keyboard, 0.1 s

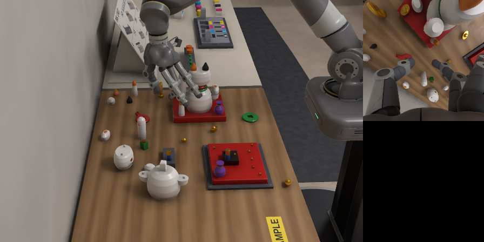R -60 781 1387, 7 100 0, 74 -5 -67, 42, tips 0 -34 176, 30 125 157, 0 31 178, -30 123 159. Base. Camera 904, 0 54 84, 100 0 0

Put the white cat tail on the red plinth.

> a14 w22 e3 x1
